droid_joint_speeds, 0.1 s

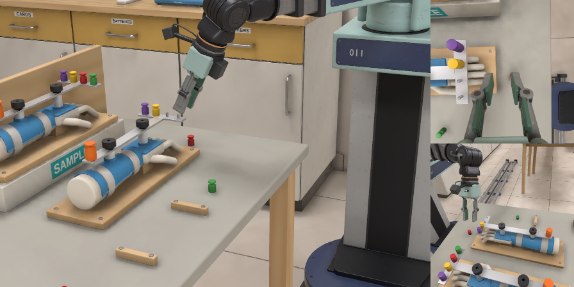R joints 27 88 37 37 -24 -77 -114, 528 -339 93, 0 -44 -90, -100 0 0, 28. Torso joints 615. Camera 1678 291 516, -84 -41 -37, -43 90 -2

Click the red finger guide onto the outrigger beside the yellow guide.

[0.03, -0.15, -0.009, -0.009, -0.01, 0.15, 0.03, 0.71, 0.000]
